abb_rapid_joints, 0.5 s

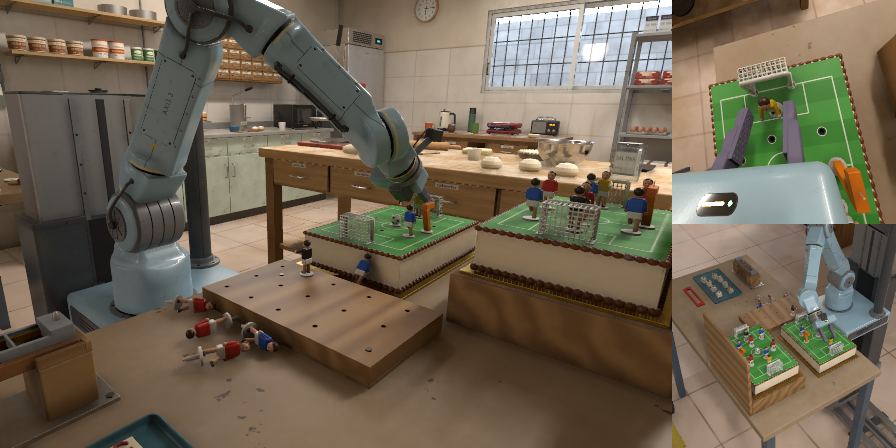R joints -3 24 33 113 53 36 61, 455 362 111, 3 77 -64, 100 -3 2, 36. Torso joints 435. Base. Camera 864 -382 286, -62 73 -27, 76 65 1
MoveAbsJ [-3.2,24.5,32.9,112.5,53.4,36.5,60.9], vmax, fine, tool0;
g_MoveTo 36.1;
Set_torso [435.3];
Set_base [0.0,0.0,0.0];

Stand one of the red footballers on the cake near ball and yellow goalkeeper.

MoveAbsJ [1.8,17.2,30.2,113.7,45.4,47.0,62.6], vmax, fine, tool0;
Set_base [0.0,0.1,0.0];
